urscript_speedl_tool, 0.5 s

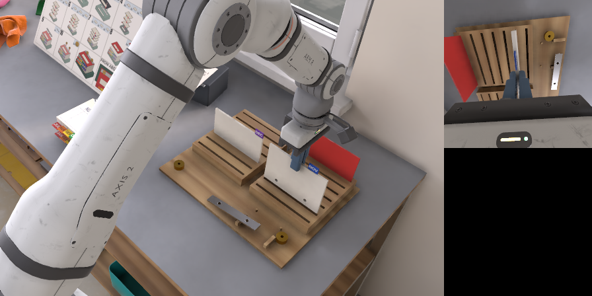R 202 684 661, 1 100 0, -69 1 -72, 4. Camera 826, 4 70 71, 100 -6 0

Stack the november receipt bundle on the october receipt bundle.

speedl(in_tool([-0.143, 0.062, -0.038, 0.42, 0.23, 0.07]), a=5)
rq_move(255)
